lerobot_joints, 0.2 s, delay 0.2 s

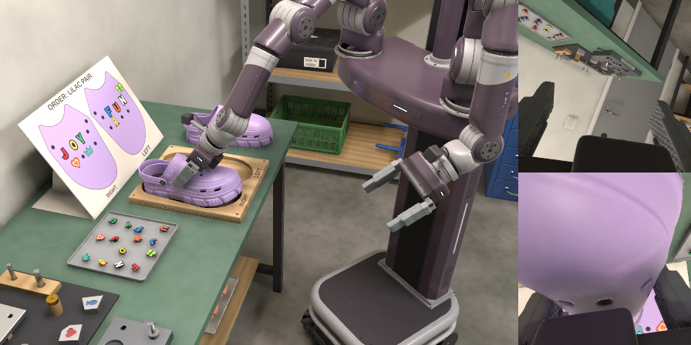R joints -8 45 60 37 112 -34 115, 597 -229 84, 41 -46 -79, 75 66 0, 82. L joints 44 0 66 108 -69 -54 -158, 399 276 224, 78 -30 -55, 22 95 -21, 94. Torso joints 796. Base. Camera 1048 849 903, -43 -69 -58, -84 54 -1
{"right_j1.pos": -8.0, "right_j2.pos": 45.4, "right_j3.pos": 60.1, "right_j4.pos": 37.0, "right_j5.pos": 111.9, "right_j6.pos": -33.7, "right_j7.pos": 114.7, "right_grip.pos": 87, "left_j1.pos": 43.5, "left_j2.pos": -0.4, "left_j3.pos": 66.1, "left_j4.pos": 107.6, "left_j5.pos": -68.7, "left_j6.pos": -54.3, "left_j7.pos": -158.2, "left_grip.pos": 100, "t1.pos": 795.8, "forward.pos": 0.0, "left.pos": 0.0, "turn_left.pos": 0.0}

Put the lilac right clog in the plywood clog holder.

{"right_j1.pos": -8.3, "right_j2.pos": 45.7, "right_j3.pos": 61.6, "right_j4.pos": 35.6, "right_j5.pos": 110.0, "right_j6.pos": -34.0, "right_j7.pos": 117.4, "right_grip.pos": 77, "left_j1.pos": 43.5, "left_j2.pos": -0.4, "left_j3.pos": 66.1, "left_j4.pos": 107.6, "left_j5.pos": -68.7, "left_j6.pos": -54.3, "left_j7.pos": -158.2, "left_grip.pos": 100, "t1.pos": 795.8, "forward.pos": 0.0, "left.pos": 0.0, "turn_left.pos": 0.0}
